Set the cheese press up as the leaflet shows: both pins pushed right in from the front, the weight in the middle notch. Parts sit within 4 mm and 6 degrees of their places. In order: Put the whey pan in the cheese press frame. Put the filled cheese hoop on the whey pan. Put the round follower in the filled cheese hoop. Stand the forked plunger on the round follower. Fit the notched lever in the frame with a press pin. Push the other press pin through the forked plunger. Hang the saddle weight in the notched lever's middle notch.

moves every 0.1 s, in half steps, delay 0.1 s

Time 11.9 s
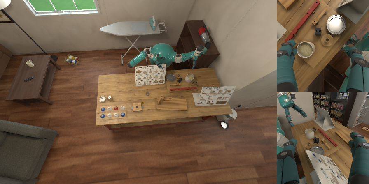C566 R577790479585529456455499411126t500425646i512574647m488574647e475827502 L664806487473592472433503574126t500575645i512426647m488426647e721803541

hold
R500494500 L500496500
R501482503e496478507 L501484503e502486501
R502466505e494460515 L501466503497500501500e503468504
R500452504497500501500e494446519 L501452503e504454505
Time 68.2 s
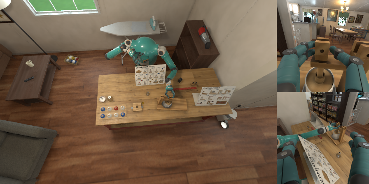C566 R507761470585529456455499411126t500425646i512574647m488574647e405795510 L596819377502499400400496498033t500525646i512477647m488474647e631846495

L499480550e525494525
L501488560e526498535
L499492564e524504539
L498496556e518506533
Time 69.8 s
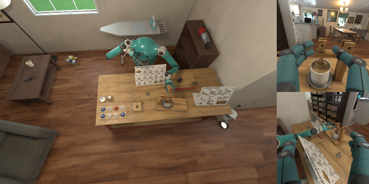C566 R507761470585529456455499411126t500425646i512574647m488574647e405795509 L596813397502498400400496498045t500531645i512469647m488470647e639845506

E352509
E361509
E381507
E411505
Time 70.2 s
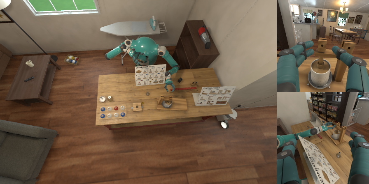C566 R507761470585529456455499411126t500425646i512574647m488574647e405795509 L596813397502498400400496498045t500531645i512469647m488470647e639845506

E447503
hold
hold
hold
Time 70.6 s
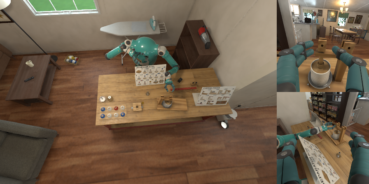C566 R507761471585529456455499411126t500425646i512574647m488574647e405795509 L596813397502498400400496498045t500531645i512469647m488470647e639845506

hold
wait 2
R491498486504510502500 L485482507506504501500
R480494470508520504500 L469460513513510503500
R469492456511530507500 L453440521519516505500e521428459
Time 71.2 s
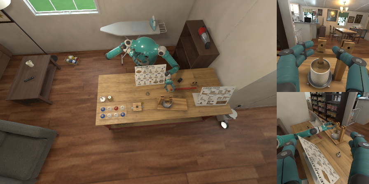C566 R506761469584530454452499412126t500425646i512574647m488574647e404794510 L594812397501500400400496499045t500531645i512469647m488470647e640844505

R458492444515538508500 L441432529525520505500e522412451
R450490437515542508500 L433426538525524502500e516406450
R445494434515544508500 L432432543527526501500e509408454
R442492436512546508500 L432430549526526500500e501410457
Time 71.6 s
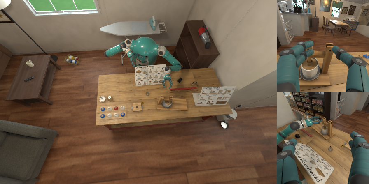C566 R497760458568540438431505427126t500425646i512574647m488574647e404785511 L582798403487516402401492512045t500531645i512469647m488470647e644827495

R439496436511546507500 L433436553524528498500
R436496436509546508500 L434440558523528496500
R434500436509546508500 L435444562522528495500
R431496438508546506500 L437444565519530495500
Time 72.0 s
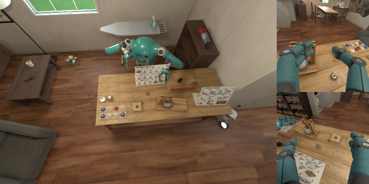C566 R483759443542549424411506455126t500425646i512574647m488574647e405776512 L567785415469533411405491530045t500532645i512469647m488470647e642810486

R429498439507546505500 L438446570518530493500
R427498443505548506500 L442448574516528492500
R427500446505548506500 L444450577512528490500
R429498452504546505500 L446454579510528490500
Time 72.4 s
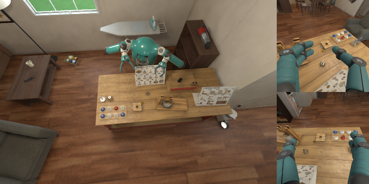C566 R469759432516554418401504483126t500425646i512574647m488574647e409770510 L555775429455545422411491545045t500532645i512469647m488470647e637796479

R436498457503542503500 L447454580507526489500
R448498468501534504500 L451454582504524489500
R462498479500526503500 L457458580503522487500
R481498490500514500500 L467466564501518489500
